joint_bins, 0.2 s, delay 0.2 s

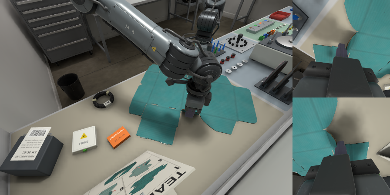R joints 21 2 -30 53 -32 -68 19, 464 -85 60, 0 -1 -100, 63 -78 1, 0. L joints -13 20 -27 94 -37 -69 105, 260 169 60, -1 0 -100, 62 -78 -1, 0. Torso joints 685. Camera 634 -366 496, -57 33 -75, 55 83 -5

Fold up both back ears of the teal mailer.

123 125 118 133 134 127 133 1 143 121 117 114 129 128 134 2 127
